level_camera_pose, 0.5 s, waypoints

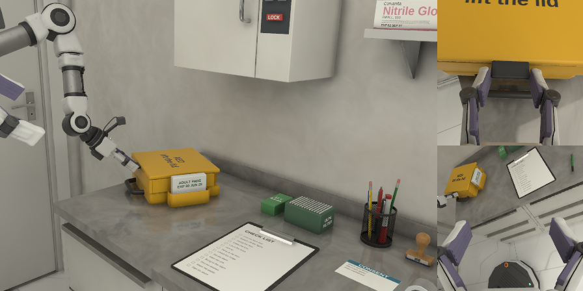R -259 129 572, 52 54 67, 54 41 -74, 96. L -269 448 1299, 68 67 30, 40 0 -92, 50. Camera 1446, 1 28 96, 100 -4 0
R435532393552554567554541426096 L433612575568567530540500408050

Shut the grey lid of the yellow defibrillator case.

L433612575568567530540500408068
